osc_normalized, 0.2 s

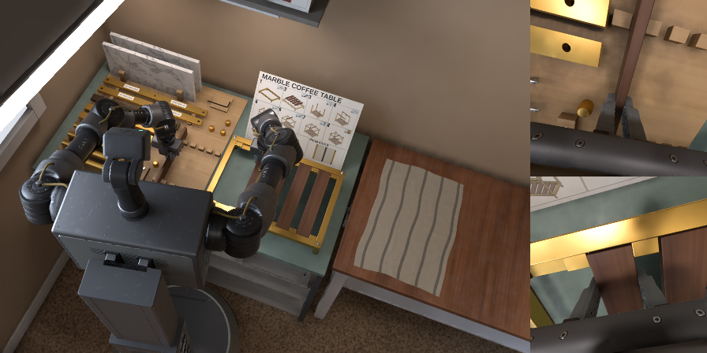R 610 -262 58, 0 1 -100, -19 -98 -1, 49. L 572 108 49, 0 0 -100, -20 -98 0, 11. Base. Camera -461 -337 1849, 49 3 -87, 16 -99 5

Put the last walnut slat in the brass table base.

[0.001, 0.003, 0.005, 0.000, 0.000, 0.000, -0.13, 0.000, -0.002, 0.114, 0.000, 0.000, 0.000, 1.00, 0.000, 0.000, 0.000]
